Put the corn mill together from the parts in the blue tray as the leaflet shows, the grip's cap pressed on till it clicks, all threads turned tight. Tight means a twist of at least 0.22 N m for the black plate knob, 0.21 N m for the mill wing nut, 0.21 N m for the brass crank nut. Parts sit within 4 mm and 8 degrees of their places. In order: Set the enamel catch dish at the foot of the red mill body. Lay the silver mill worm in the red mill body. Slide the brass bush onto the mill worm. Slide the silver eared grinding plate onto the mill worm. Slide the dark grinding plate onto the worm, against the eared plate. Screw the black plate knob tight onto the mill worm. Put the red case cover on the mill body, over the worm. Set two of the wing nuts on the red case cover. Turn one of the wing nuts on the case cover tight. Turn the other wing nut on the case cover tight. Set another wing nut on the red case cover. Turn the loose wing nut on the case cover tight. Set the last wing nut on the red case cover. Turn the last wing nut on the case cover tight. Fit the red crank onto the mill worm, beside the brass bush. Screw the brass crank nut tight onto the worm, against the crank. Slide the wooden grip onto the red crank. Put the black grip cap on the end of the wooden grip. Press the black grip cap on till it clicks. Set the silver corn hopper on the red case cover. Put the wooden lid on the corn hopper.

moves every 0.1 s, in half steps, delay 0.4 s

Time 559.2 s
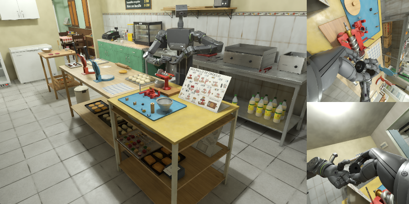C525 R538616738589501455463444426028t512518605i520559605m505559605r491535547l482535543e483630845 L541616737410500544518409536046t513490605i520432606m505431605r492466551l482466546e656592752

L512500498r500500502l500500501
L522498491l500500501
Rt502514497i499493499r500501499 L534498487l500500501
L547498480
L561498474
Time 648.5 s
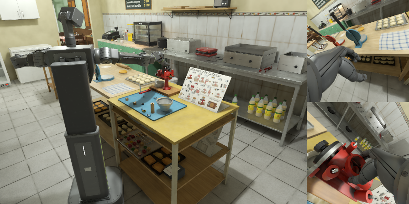C525 R527643725503600495577501564052t513507604i520572605m505572605r492536547l481535543e479592641 L298622714526596495479501402046t513490605i520431606m505431605r492466555l482467550e245585626

R496506495
R496508495
hold
R496492497
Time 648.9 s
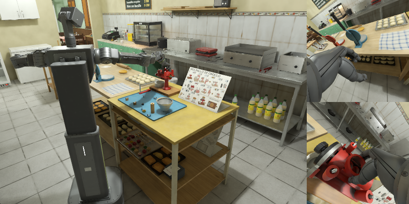C525 R527644725501600498577500564052t513507604i520572605m505572605r492536547l481535543e480592640 L298622714526596495479501402046t513490605i520431606m505431605r492466555l482467550e245585626

hold
hold
hold
hold
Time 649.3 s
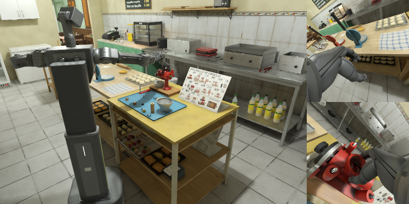C525 R527644725500600499577500564052t512508604i520572605m505572605r492536547l481535543e479592640 L298622714526596495479501402046t513490605i520431606m505431605r492466555l482467550e245585627

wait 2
R494498496
R494502496
R495506498
R495508498
R495510498
hold
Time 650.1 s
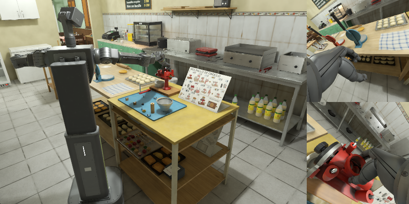C525 R527644725500600499577501564052t512507604i520572605m505572605r492536547l481535543e479592640 L298622714526596495479501402046t513490605i520431606m505431605r492466555l482467550e245585627

R496494497
hold
R496494497
hold
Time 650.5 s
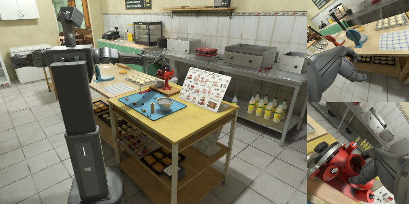C525 R527644725500600499577500564052t512507604i520572605m504572604r492536547l481535543e479592641 L298622714526596495479501402046t513490605i520431606m505431605r492466555l482467550e246585627

hold
hold
R494492496
R494488496503500501500
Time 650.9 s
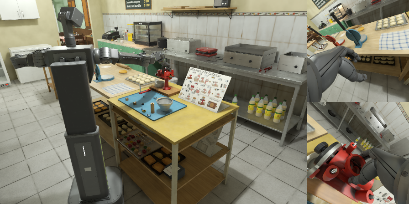C525 R527644725500600499577501564052t512507604i520571605m504571604r492536547l481535543e479592640 L298622714526596495479501402046t513490605i520431606m505431605r492466555l482467550e246585627

R496484495504500505500
R496482495507500506500
R496482495507500506500
R496482495509500505500
R496484495507498506500
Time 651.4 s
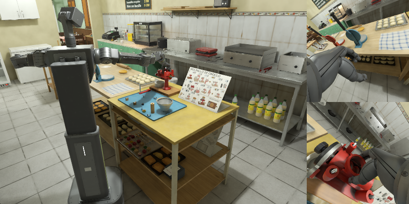C525 R527643725499600499577501564052t512507604i520572605m504572605r492536547l481535543e480592640 L298622714526596495479501402046t513490605i520431606m505431605r492466555l482467550e245585627

R494484496506498504500
hold
R494486496503500501500
hold
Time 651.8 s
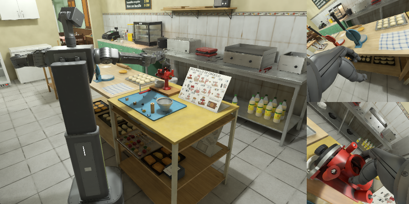C525 R527642725496600503577501564052t512507604i520572605m504572605r492536547l481535543e481591638 L298621714526596495479501402046t513490605i520431606m505431605r492466555l482467550e245585626

hold
hold
hold
R494492496
R494496496
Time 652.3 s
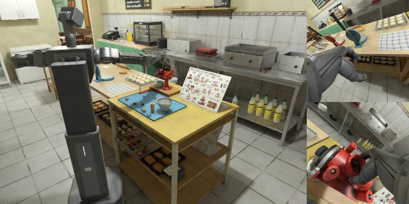C525 R527642725495600505577501564052t512507604i520572605m504572605r492536547l481535543e481591637 L298622714526596495479501402046t513490605i520431606m505431605r492466555l482467550e245585626

R494498496
R494498496498500496500
R494498496496500495500
R496498495
R496498497494498496500
R496498497496498495500
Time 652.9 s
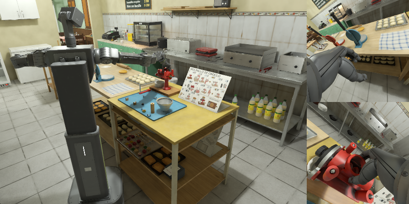C525 R527642725495600505577501564052t512507604i520572605m504572605r492536547l481535543e481591638 L298622714526596495479501402046t513490605i520431606m505431605r492466555l482467550e245585626

R496498495
R496500495
R496502495499500498500
R496504495
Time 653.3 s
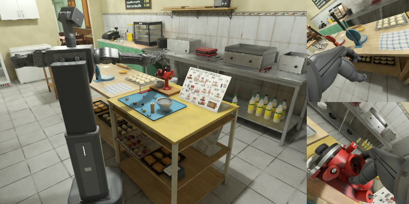C525 R527643725497600502577501564052t512507604i520572605m504572605r492536547l481535543e480592638 L298622714526596495479501402046t513490605i520431606m505431605r492466555l482467550e245585626

R496504495
hold
hold
R496498497
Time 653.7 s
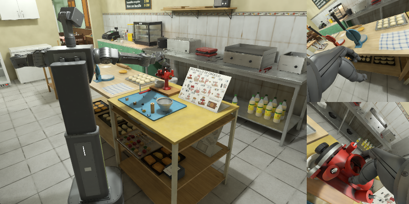C525 R527644725498600501577500564052t512507604i520572605m505572605r492536547l481535543e480592639 L298622714526596495479501402046t513490605i520431606m505431605r492466555l482467550e245585626

hold
hold
R498492496
hold
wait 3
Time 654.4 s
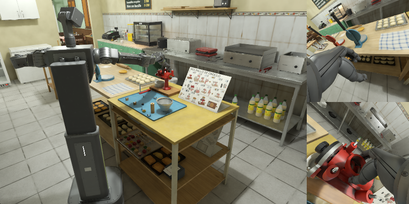C525 R527645725498600501577501564052t512507604i520572605m505571605r492536547l481535543e480593640 L298622714526596495479501402046t513490605i520431606m505431605r492466555l482467550e245585627

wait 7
R496496495t502532493i498484498m501484497
Rt500512499i499494500m500494499
Rt500499500i500501500m499500500
Rt500499500m499501500
Rt500498500i500501500m500501500
Rt500498500i500502500m500502500
Rt500495500i500504500m500504500r500500501l500500501
Rt500491500i500511500m500511500l500498502
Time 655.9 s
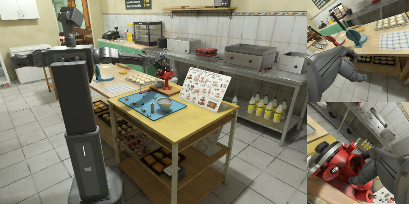C525 R527645725499600501577500564056t512505604i520574605m504574605r492536547l481535543e480592639 L298622714526596495479501402046t513490605i520431606m505431605r492466555l482467550e245585627

Rt500493500i500508500m501509500r500498505l501497503
Rt500497500i500503500m501504500r500499503l500499503
Rt500501500i500497500m501498500r500497504l500500502
Rm500497500r500498503l500500501
Rl500500501
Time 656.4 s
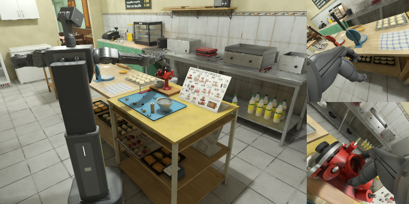C525 R526645725499600501577500564067t512500604i520579606m504579605r492536548l481535544e480592639 L298622714526596495479501402046t513490605i520431606m505431605r492466555l482467550e245585627

Rr500501503l501499503
hold
hold
hold
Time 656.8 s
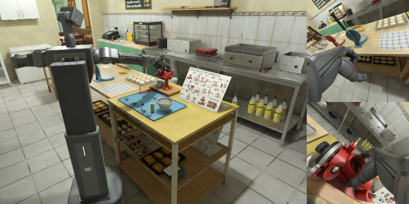C525 R526645725499600501577501564071t512497604i520581605m505582605r492533553l482533547e480592639 L298622714526596495479501402046t513490605i520431606m505431605r492466555l482467550e246585627

R499498498
hold
R499498498
R499498498
hold
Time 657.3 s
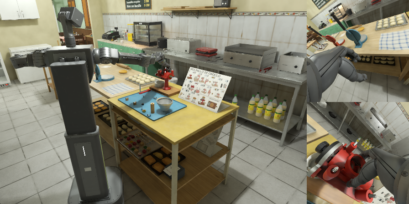C525 R526645725499600501577501564070t512498604i520581605m505581605r492534556l482532550e480592639 L298622714526596495479501402046t513490605i520431606m505431605r492466555l482467550e246585627

hold
R498498496
hold
R498496496
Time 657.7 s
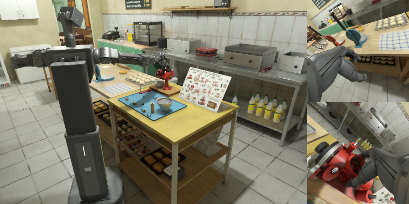C525 R527645725499600501577501564070t512498604i520581605m505581605r492534556l482532550e479593640 L298622714526596495479501402046t513490605i520431606m505431605r492466555l482467550e246585627

R498490496
R498478496
R498460496
R498446496
R498438496
R496432497
R498426496
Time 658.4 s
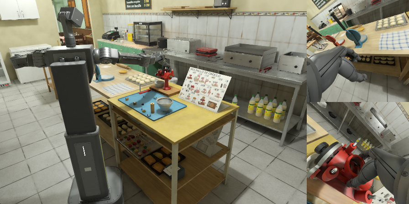C525 R527643725499600501577501564070t512498604i520581605m505581605r492534556l482532550e480592640 L298622714526596495479501402046t513490605i520431606m505431605r492466555l482467550e246585627

R498420496
R498418496
R496424497
R496440497
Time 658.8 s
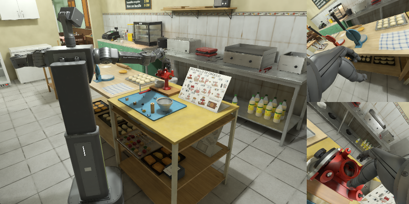C525 R527633725499600501577500564070t512498604i520581605m505581605r492534556l482532550e481588639 L298622714526596495479501402046t513490605i520431606m505431605r492466555l482467550e246585627

R498460496
hold
hold
hold
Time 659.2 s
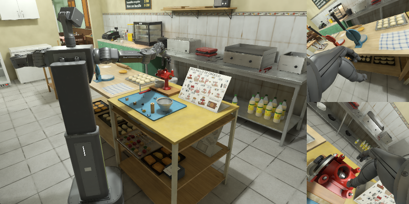C525 R527622725499600501577500564070t512498604i520581605m505581605r492534556l482532550e482585639 L298622714526596495479501402046t513490605i520431606m505431605r492466555l482467550e246585627

hold
Lt500501500i500499500m500501500
Lt500504501i499494501m500508498
Lt500511501i496487501m499522485
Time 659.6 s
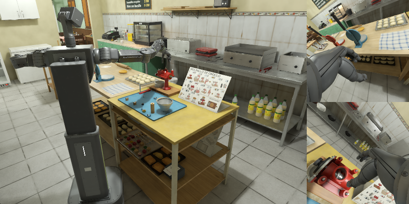C525 R527617725499600501577500564070t512498604i520581605m505581605r492534556l482532550e481584640 L298622714526596495479501402046t513490605i520431606m505431605r492466555l482467550e246585627

Lt500517499i495483498m499528469
Lt500516498i494487497m500521465
Lm501511476
Lm500503490
Lm501502494
Lm500500496
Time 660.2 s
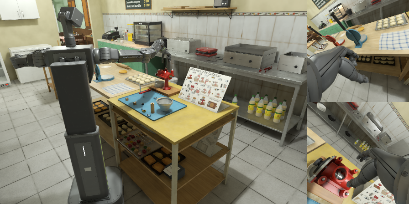C525 R527617725499600501577500564070t512498604i520581605m505581605r492534556l482532550e481584640 L298622714526596495479501402052t512500605i516418606m504453590r492466555l482467550e246585627

hold
Rm500499500
Rt500498500i498502500m499490499
Rt501495500i496505500m499467486
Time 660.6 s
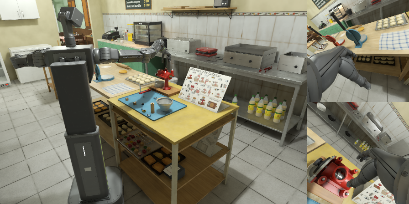C525 R527617725499600501577500564070t512498604i520581605m505581605r492534556l482532550e481584640 L298622714526596495479501402060t512510603i513413605m505463566r492466555l482467550e246585627

Rt501493499i494507499m500461470
Rt501494499m501469461
Rt500496499i497503499
hold
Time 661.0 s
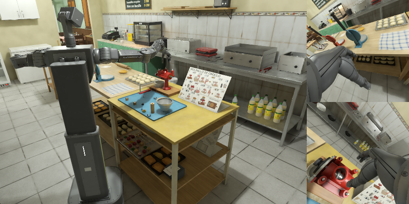C525 R527617725499600501577500564069t512497604i519582605m505575604r492534556l482532550e481584640 L298622714526596495479501402060t512510603i513413604m505463563r492466555l482467550e246585627

Rm500499496
hold
hold
B495498496
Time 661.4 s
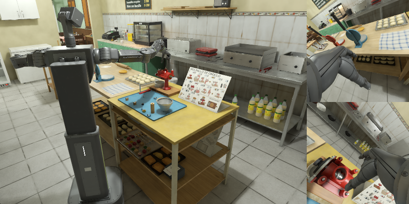C525 R527617725499600501577500564060t513489603i513588604m505537565r492534556l482532550e481584640 L298622714526596495479501402060t512510603i513413604m505463563r492466555l482467550e246585627

B487493489
B477487482
B467482474
R509500487 B458478467
B451475462
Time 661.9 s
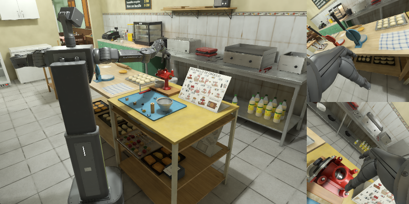C525 R528617723499600501577500563061t513489603i513589604m505536563r492534556l482532550e484584635 L299622714526596495478501403060t512510603i513413604m505463563r492466555l482467550e248585626

B446473458
B444472455
B443471454
B443471455
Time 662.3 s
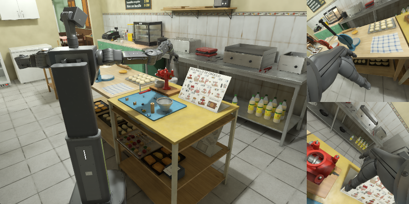C525 R551617693499600501583500556061t513489603i513589604m505536563r492534556l482532550e501584607 L322622704525596493470501405060t512510603i513413604m505463563r492466555l482467550e264585620

B445473457
B450475460
B456478465
B464481471
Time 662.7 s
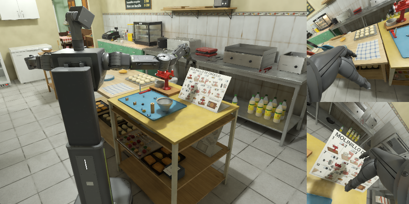C525 R581617644499600501589501545061t513489603i513589604m505536563r492534556l482532550e519584566 L355622686524596489457501410060t512510603i513413604m505463563r492466555l482467550e287585611

B473486479
B483491487
B493496494
B498494495
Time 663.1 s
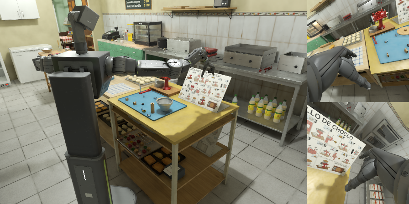C525 R600617598499600502594500534061t513489603i513589604m505536563r492534556l482532550e529584531 L381621666523597487447501415060t512510603i513413604m505463563r492466555l482467550e303585601

B496485489
B492474481
B488464474
B485456468
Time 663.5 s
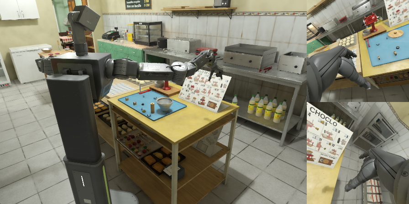C525 R605617585499600502595500531061t513489603i513589604m505536563r492534556l482532550e531584523 L388621659522597486444501417060t512510603i513413604m505463563r492466555l482467550e307585599

B482450463
B481446460
B480445459
B481446459
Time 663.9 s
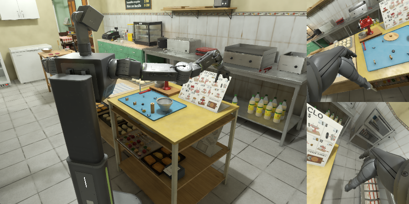C525 R616616570500600501597500526061t513489603i513589604m505536563r492534556l482532550e541584510 L404622656522596484440501420060t512510603i513413604m505463563r492466555l482467550e321585598

B482448460
B483452464
R494496499 B485458469
B489467476
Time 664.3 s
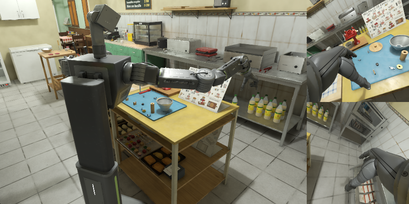C525 R644617529499600501599501514061t513489603i513589604m505536563r492534556l482532550e560584480 L443621640520596482430501428060t512510603i513413604m505463563r492466555l482467550e352585593

B492477483
B496488491
hold
hold
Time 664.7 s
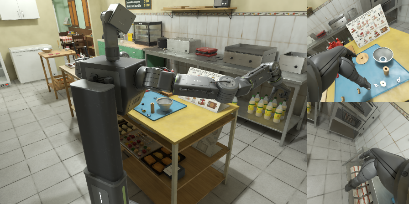C525 R664617489499600502600501503061t513489603i513589604m505536563r492534556l482532550e574584450 L476621621517597481423501436060t512510603i513413604m505463563r492466555l482467550e380585585

hold
hold
hold
hold
